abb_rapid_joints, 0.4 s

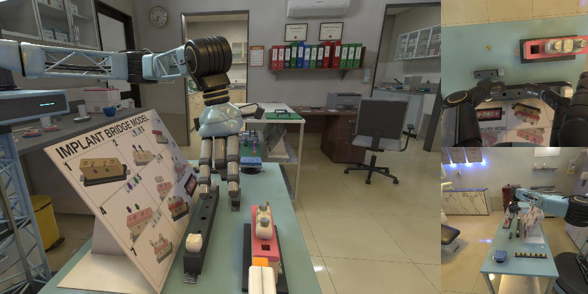R joints -50 94 -91 97 102 84 43, 816 49 991, 20 0 -98, -1 -100 0, 31, tips 0 -28 158, 30 125 157, 0 26 160, -30 125 157. Torso joints 644. Camera 917 -481 1224, -23 93 -29, 97 23 -1
MoveAbsJ [-50.0,93.9,-91.3,96.8,102.1,83.9,43.4], vmax, fine, tool0;
g_MoveTo 31.1;
Set_thumb [0.0,-28.3,157.8];
Set_index [30.3,124.6,157.0];
Set_middle [0.0,26.1,160.0];
Set_ring [-30.3,124.7,156.8];
Set_torso [643.6];

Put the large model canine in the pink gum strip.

MoveAbsJ [-53.7,96.1,-92.5,100.1,103.9,86.3,11.0], vmax, fine, tool0;
g_MoveTo 30.9;
Set_thumb [0.0,-28.1,157.8];
Set_index [30.3,125.1,156.4];
Set_middle [0.0,26.2,159.9];
Set_ring [-30.3,124.3,157.7];
Set_torso [642.1];
